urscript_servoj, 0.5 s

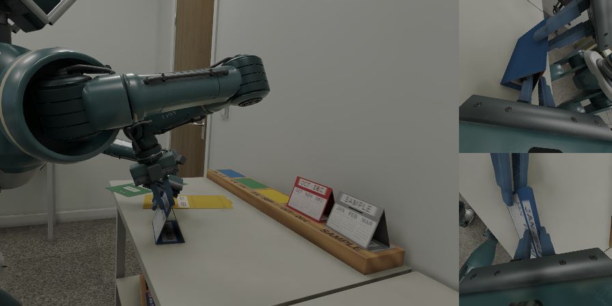R joints 106 30 -116 135 -106 83 51, 343 -136 82, 29 -20 -94, 75 -55 35, 18. L joints 67 14 -86 70 -49 78 -70, 376 -71 47, -65 -58 -50, -76 55 34, 13. Torso joints 346. Base. Camera -198 -722 340, 80 58 -15, 60 -80 7
servoj([1.8582, 0.5268, -2.0216, 2.3486, -1.8495, 1.4549, 0.8948]) # right
rq_move(214) # right
servoj([1.1743, 0.2461, -1.4990, 1.2195, -0.8575, 1.3693, -1.2265]) # left
rq_move(226) # left
set_torso([0.346])
set_base([0.000, 0.000, 0.0000])

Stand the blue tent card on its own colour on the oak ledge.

servoj([1.9513, 0.6443, -1.9685, 2.3119, -1.7421, 1.4713, 0.7008]) # right
rq_move(219) # right
servoj([1.1630, 0.5461, -1.4285, 1.5697, -0.8988, 1.2823, -1.2841]) # left
set_base([0.000, 0.000, -0.0001])
